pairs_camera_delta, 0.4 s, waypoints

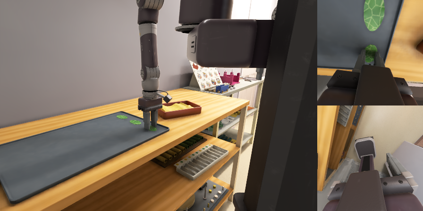R 444 -110 734, -1 96 28, 100 3 -5, 94. L -35 84 815, -1 96 28, 74 -19 65, 28. Base. Camera 1195, 2 -96 -29

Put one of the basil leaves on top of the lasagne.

R: position x=+0 y=+0 z=+0 rotation rx=+0.1 ry=+0.0 rz=+0.0 | L: position x=+1 y=+5 z=+1 rotation rx=-0.1 ry=+1.6 rz=+0.4 grip=-1 | base forward=+0 left=+0 turn_left=+0.0
